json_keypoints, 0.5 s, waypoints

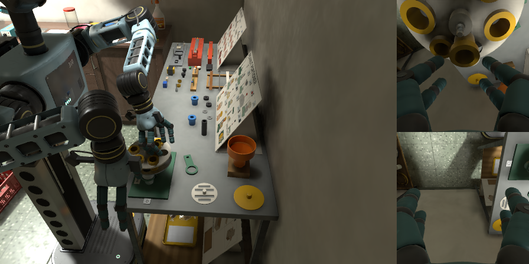R 404 -401 1147, 0 0 -100, 0 100 0, 112, tips 19 -66 131, 19 66 131, -19 66 131, -19 -66 131. L 431 -121 1044, 32 -15 -94, 42 91 0, 51, tips 18 34 132, 19 -33 131, -19 -33 131, -19 33 131. Base. Camera 588 -749 1631, -5 77 -64, 100 6 0
{"right": {"points": [403.6, -400.9, 1267.3, 403.5, -466.6, 1147.2, 403.8, -334.9, 1147.4], "thumb": [18.6, -65.9, 131.1], "index": [18.6, 65.8, 131.2], "middle": [-18.6, 65.8, 131.2], "ring": [-18.6, -65.8, 131.2]}, "left": {"points": [392.5, -102.9, 1156.7, 445.8, -88.8, 1044.3, 415.9, -153.0, 1044.5], "thumb": [18.1, 33.8, 131.5], "index": [18.6, -33.2, 131.3], "middle": [-18.6, -33.0, 131.1], "ring": [-18.6, 33.2, 131.0]}, "base": [0.0, 0.0, 0.000]}

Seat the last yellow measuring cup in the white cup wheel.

{"right": {"points": [403.9, -400.9, 1267.2, 403.7, -466.7, 1147.1, 404.1, -335.0, 1147.2], "thumb": [18.6, -65.8, 131.2], "index": [18.6, 65.7, 131.2], "middle": [-18.6, 65.7, 131.2], "ring": [-18.6, -65.7, 131.2]}, "left": {"points": [386.5, -98.9, 1156.1, 435.4, -88.6, 1043.3, 413.4, -140.8, 1043.2], "thumb": [18.1, 24.8, 131.5], "index": [18.6, -24.2, 131.3], "middle": [-18.6, -24.0, 131.1], "ring": [-18.6, 24.2, 131.0]}}
